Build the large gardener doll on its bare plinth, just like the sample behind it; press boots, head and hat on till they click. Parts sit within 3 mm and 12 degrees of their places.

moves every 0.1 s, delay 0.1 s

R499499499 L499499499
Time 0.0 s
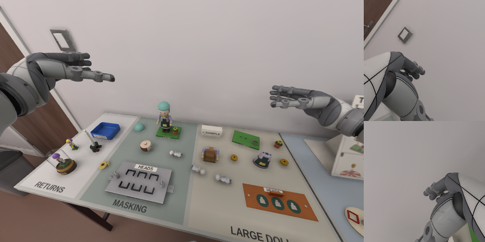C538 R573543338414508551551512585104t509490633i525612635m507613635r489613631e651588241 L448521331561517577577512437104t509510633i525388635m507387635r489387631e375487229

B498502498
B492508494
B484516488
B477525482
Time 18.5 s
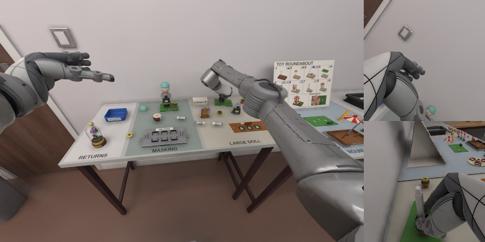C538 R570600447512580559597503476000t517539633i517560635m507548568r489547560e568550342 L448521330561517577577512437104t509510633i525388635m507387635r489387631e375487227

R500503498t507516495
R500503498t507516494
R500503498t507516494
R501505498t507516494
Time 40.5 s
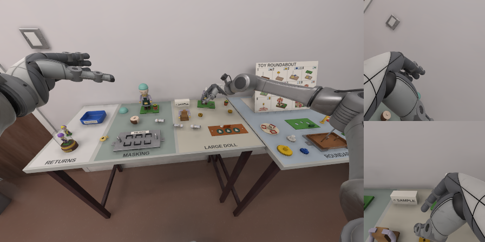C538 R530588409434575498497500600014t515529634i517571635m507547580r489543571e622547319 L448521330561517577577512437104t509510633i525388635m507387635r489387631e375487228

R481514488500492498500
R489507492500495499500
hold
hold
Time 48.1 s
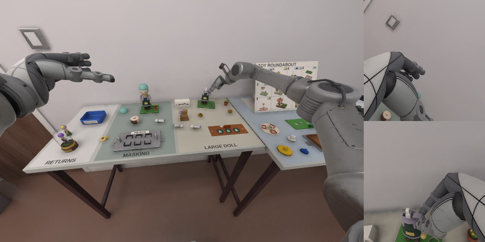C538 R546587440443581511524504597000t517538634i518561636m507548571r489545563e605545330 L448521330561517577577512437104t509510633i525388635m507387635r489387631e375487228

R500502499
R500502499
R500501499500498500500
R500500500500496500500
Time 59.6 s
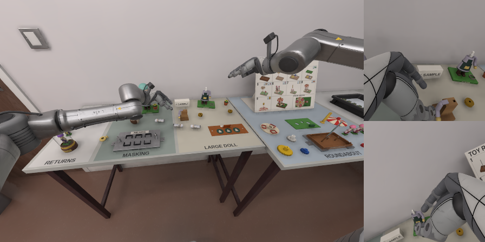C538 R558547397427558537546500589012t515531634i516571635m507547580r489544571e640522290 L484591399574567509512500401021t514476634i516424636m507453580r489457571e386558307

Lt500490498i501513497m500500498r500499498
Lt500500501i500502500m499500500r500499500
Lt500499500m500500501r500500501
L504501500t500501501
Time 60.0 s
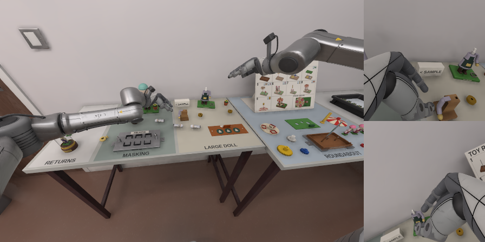C538 R558547397427558537546500589012t515531634i516571635m507547580r489544571e640522290 L485594399574567509512500401010t515469633i517434634m507453579r489456570e386560307

L514507500
L522511501501500501500
L522511501
L518507501
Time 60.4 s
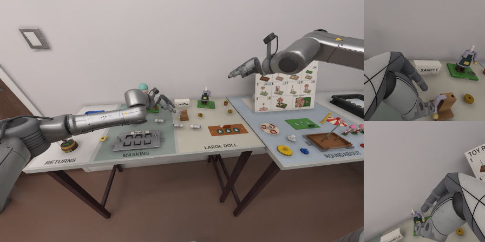C538 R558547397427558537546500589012t515531634i516571635m507547580r489544571e640522290 L490597400573567509512500401014t515471634i517429636m507453581r489457572e390563309

L514505500
L510503499
L505501499
hold
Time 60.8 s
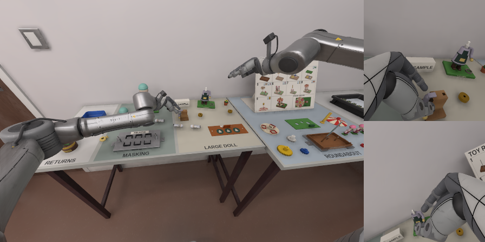C538 R558547397427558537546500589012t515531634i516571635m507547580r489544571e640522290 L496599401573568510512501401013t515471634i517429636m507453581r489457572e395567311

L499499499
hold
Lt501496500i500503500
Lt501494500i500505500
Li500505500
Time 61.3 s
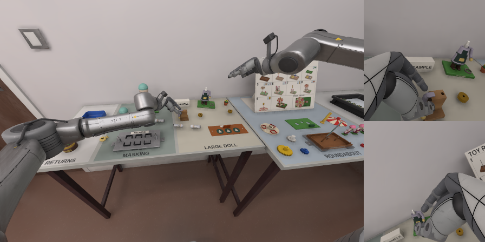C538 R558547397427558537546500589012t515531634i516571635m507547580r489544571e640522290 L497600401573568510512501401011t515469634i517430636m507453581r489457572e395567311

Lt501495500i500506500
Lt501496500i501506500
Lt501496500i501506500
Lt501496500i500501500
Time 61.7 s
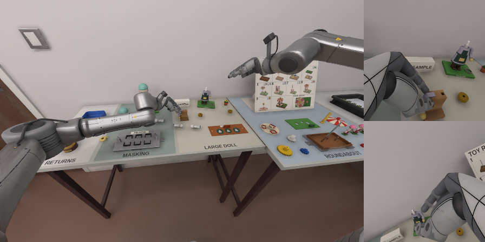C538 R558547397427558537546500589012t515531634i516571635m507547580r489544571e640522290 L496600401573568510513501401002t516463634i517436636m507453581r489457572e395567311

Lt501496500
Lt500497499i501507498m500500499r500500499
Lt500493497i502512496m500500497r500500497
Lt501490496i503515495m500500496
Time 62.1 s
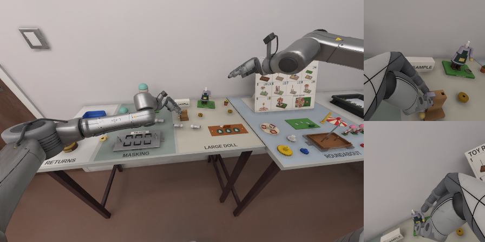C538 R558547397427558537546500589012t515531634i516571635m507547580r489544571e640522290 L496599401573568510513501401000t517461635i517437636m507453580r489457571e395567311

Lt500493498i501508498r500500497
Lt500495498i501506498m500500497r500500497
Lt500495498i501507498m500500497r500500497
L500497499t500495499i501506498m500500497r500500497
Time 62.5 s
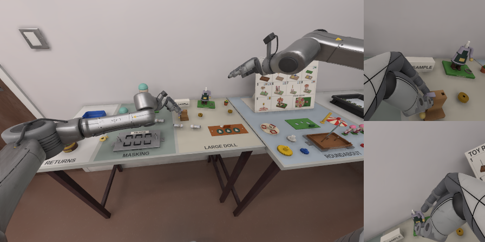C538 R558547397427558537546500589012t515531634i516571635m507547580r489544571e640522290 L496599401573568510513501401000t517461634i517439636m507453576r490457567e395567311

L500493499t500495499m500500497r500499497
L498489499t500494499i501507498m500500497e499491501
L495486498t500494498i501506498e497486501
L490484499t500494498r500499499
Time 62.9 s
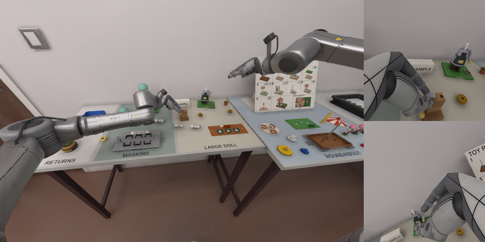C538 R558547397427558537546500589012t515531634i516571635m507547580r489544571e640522290 L496597401573568510513501401000t516462634i517439636m507453572r489456564e395565312

L486481501500499500500t500494498
L483476504t500494498
L484467508500498501500
L483459513500497501500
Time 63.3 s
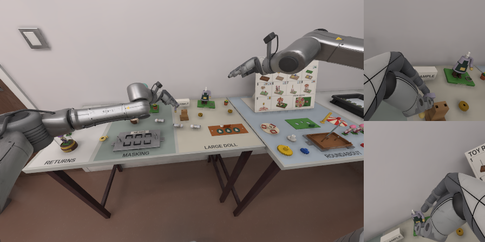C538 R558546397427558537546500589012t515531634i516571635m507547580r489544571e640522290 L491588402573568511514501401000t516462634i517440635m507453572r489455563e392559311

L483453515500497501500t501493498e501461501
L482451516499497501500t501493498
L482452515499497501500t501493498
L483455514500497501500t501494498
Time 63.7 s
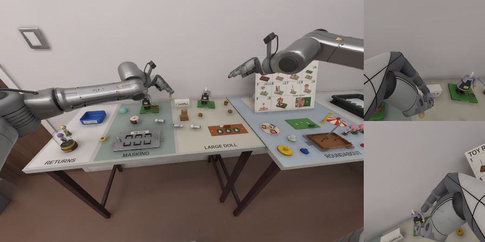C538 R558547397427558537546500589012t515531634i516571635m507547580r489544571e640522290 L484570409572569513518500402000t517462634i517440635m507453572r489455563e391544311

L485460513
L488467510500498501500t500494499
L490474508500498501500t500494499e508481501
L493481505e506488501
